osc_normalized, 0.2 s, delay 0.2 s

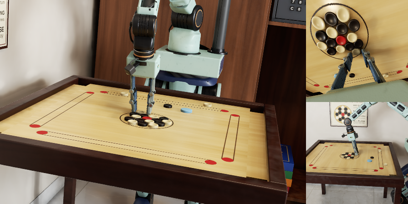R 525 -44 26, -26 0 -96, 0 -100 0, 37. Base. Camera 1981 273 428, -95 -18 -25, -22 97 11

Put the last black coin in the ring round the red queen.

[0.000, 0.000, 0.049, 0.000, 0.000, 0.000, 0.34, 0.000, 0.000, 0.000]
